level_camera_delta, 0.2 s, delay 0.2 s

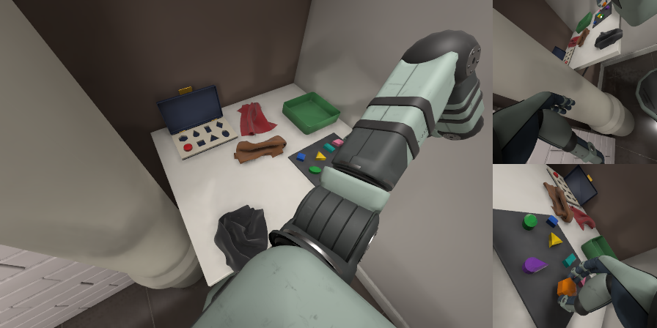R 373 510 423, -1 100 0, -70 0 71, 27, tips 12 18 104, 20 57 106, 5 58 105, -9 35 52. L -386 385 -156, 0 100 1, -16 1 -99, 81, tips 13 10 103, 18 -89 104, 3 -90 105, -11 -90 102. Base. Head -46 54. Camera 550, 0 81 58, 100 0 0

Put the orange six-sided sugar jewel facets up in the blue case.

R460461506501498501485t501505499i500498500m500499499r500500500 L500500500500500500500 B500500500
